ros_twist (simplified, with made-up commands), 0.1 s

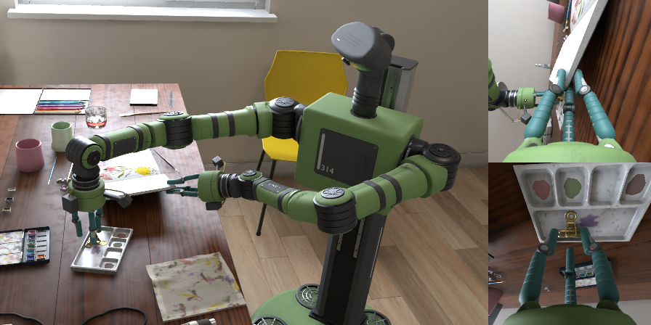R 565 -463 32, -2 -1 -100, 51 86 -2, 40. L 320 -402 72, 28 -92 -26, -73 -3 -68, 16. Camera 1330 407 874, -76 -44 -48, -54 84 7

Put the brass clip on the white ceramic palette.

right_twist: {linear: {x: 0.000, y: 0.000, z: 0.000}, angular: {x: 0.00, y: 0.00, z: 0.00}}
right_gripper: {position: 0.042}
left_twist: {linear: {x: -0.004, y: -0.006, z: -0.003}, angular: {x: 0.05, y: 0.05, z: 0.04}}
left_gripper: {position: 0.000}
